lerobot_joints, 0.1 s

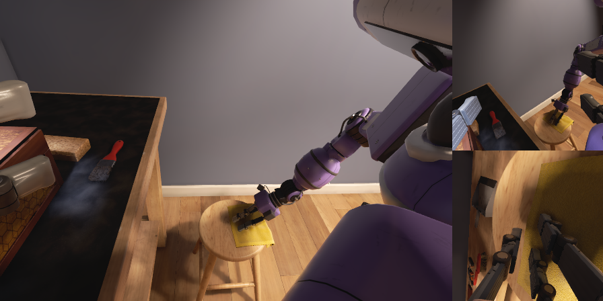R joints 50 74 -78 85 -127 -19 95, 482 -297 480, 52 54 -67, -46 -48 -75, 20. L joints 24 72 46 117 -33 69 -43, 449 235 1155, 21 -97 -11, -98 -21 2, 128. Torso joints 309. Camera 202 251 1251, 47 -67 -58, -78 -62 9
{"right_j1.pos": 49.7, "right_j2.pos": 73.5, "right_j3.pos": -78.0, "right_j4.pos": 85.1, "right_j5.pos": -127.3, "right_j6.pos": -19.2, "right_j7.pos": 94.8, "right_grip.pos": 15, "left_j1.pos": 23.8, "left_j2.pos": 71.8, "left_j3.pos": 45.9, "left_j4.pos": 117.1, "left_j5.pos": -33.1, "left_j6.pos": 68.7, "left_j7.pos": -43.5, "left_grip.pos": 100, "t1.pos": 309.5}

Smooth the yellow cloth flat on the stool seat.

{"right_j1.pos": 47.3, "right_j2.pos": 74.9, "right_j3.pos": -77.8, "right_j4.pos": 84.6, "right_j5.pos": -129.1, "right_j6.pos": -21.6, "right_j7.pos": 96.0, "right_grip.pos": 16, "left_j1.pos": 23.8, "left_j2.pos": 71.9, "left_j3.pos": 45.8, "left_j4.pos": 117.1, "left_j5.pos": -33.1, "left_j6.pos": 68.7, "left_j7.pos": -43.5, "left_grip.pos": 100, "t1.pos": 309.2}
